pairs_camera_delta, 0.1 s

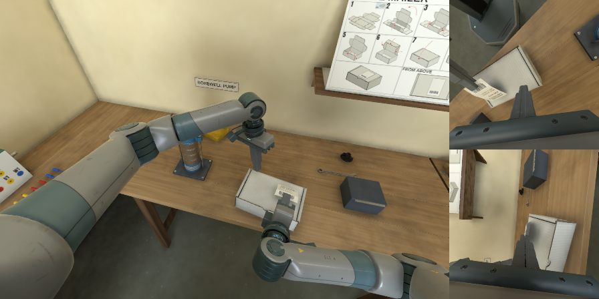R 206 162 674, 40 -32 86, -16 90 41, 0. L 123 66 761, 17 75 64, -66 -40 64, 0. Base. Camera 728, 0 -71 -71

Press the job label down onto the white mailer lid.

R: position x=-31 y=+5 z=+20 rotation rx=+0.3 ry=+0.2 rz=-0.2 | L: position x=+52 y=+22 z=-10 rotation rx=-0.5 ry=-5.7 rz=-2.8 | base forward=+0 left=+0 turn_left=+0.0
